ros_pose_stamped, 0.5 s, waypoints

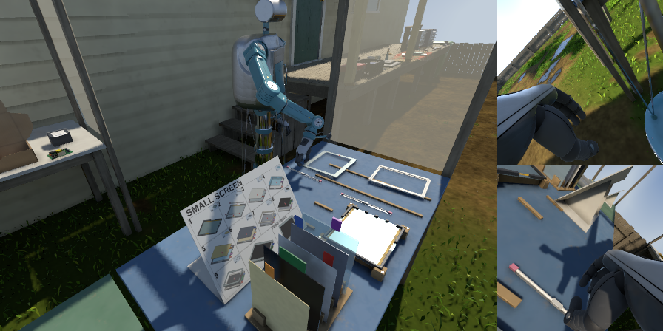R 364 -503 909, 0 0 -100, -43 -90 0, 11, tips 17 28 106, 18 65 108, 6 43 75. L 91 256 737, 0 0 -100, -98 21 0, 40, tips 15 -19 125, 21 -75 125, 4 -75 126. Base. Camera 509 -1618 1552, -32 80 -50, 94 35 -4
right_pose: {position: {x: 0.3637, y: -0.5034, z: 0.9085}, orientation: {x: 0.975, y: -0.222, z: 0.000, w: 0.002}}
right_gripper: {position: 0.0112}
right_thumb: {thumb_x: 0.0174, thumb_y: 0.0282, thumb_z: 0.1061}
right_index: {index_x: 0.0177, index_y: 0.0654, index_z: 0.1080}
right_middle: {middle_x: 0.0062, middle_y: 0.0433, middle_z: 0.0746}
left_pose: {position: {x: 0.0906, y: 0.2556, z: 0.7372}, orientation: {x: 0.627, y: -0.779, z: 0.000, w: 0.000}}
left_gripper: {position: 0.0405}
left_thumb: {thumb_x: 0.0152, thumb_y: -0.0191, thumb_z: 0.1246}
left_index: {index_x: 0.0210, index_y: -0.0745, index_z: 0.1249}
left_middle: {middle_x: 0.0042, middle_y: -0.0745, middle_z: 0.1255}
base: {forward: 0.0000, left: 0.0000, turn_left: 0.000}

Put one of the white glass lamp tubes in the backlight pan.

right_pose: {position: {x: 0.3686, y: -0.4965, z: 0.8469}, orientation: {x: 0.975, y: -0.222, z: 0.003, w: 0.000}}
right_gripper: {position: 0.0115}
right_thumb: {thumb_x: 0.0176, thumb_y: 0.0279, thumb_z: 0.1061}
right_index: {index_x: 0.0172, index_y: 0.0660, index_z: 0.1074}
right_middle: {middle_x: 0.0061, middle_y: 0.0434, middle_z: 0.0749}
left_pose: {position: {x: 0.0905, y: 0.2556, z: 0.7372}, orientation: {x: 0.627, y: -0.779, z: 0.000, w: 0.000}}
left_gripper: {position: 0.0408}
left_thumb: {thumb_x: 0.0154, thumb_y: -0.0189, thumb_z: 0.1238}
left_index: {index_x: 0.0210, index_y: -0.0743, index_z: 0.1248}
left_middle: {middle_x: 0.0042, middle_y: -0.0750, middle_z: 0.1250}
base: {forward: 0.0000, left: -0.0002, turn_left: 0.000}
